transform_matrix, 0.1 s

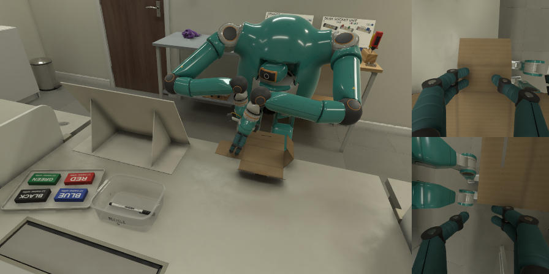R 240 -97 753, -22 18 -96, 97 15 -19, 40, tips 0 -29 146, 12 28 147, -12 27 147. L 423 -102 771, 2 -26 -97, -100 3 -3, 40, tips 0 29 146, 12 -28 147, -12 -29 146. Base. Camera 1223 -10 1345, -80 -22 -56, -29 96 4
right matrix: -0.110 0.970 -0.216 0.240 0.973 0.150 0.175 -0.097 0.202 -0.191 -0.960 0.753; gripper: 0.040; thumb: 0.000 -0.029 0.146; index: 0.012 0.028 0.147; middle: -0.012 0.027 0.147
left matrix: -0.034 -0.999 0.021 0.423 -0.966 0.027 -0.259 -0.102 0.258 -0.029 -0.966 0.771; gripper: 0.040; thumb: 0.000 0.029 0.146; index: 0.012 -0.028 0.147; middle: -0.012 -0.029 0.146
base: 0.000 0.000 0.000

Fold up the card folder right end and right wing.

right matrix: -0.111 0.970 -0.216 0.241 0.973 0.151 0.177 -0.093 0.204 -0.190 -0.960 0.753; middle: -0.012 0.027 0.146
left matrix: -0.032 -0.999 0.013 0.421 -0.965 0.027 -0.260 -0.102 0.259 -0.020 -0.966 0.768; gripper: 0.041; middle: -0.012 -0.030 0.148
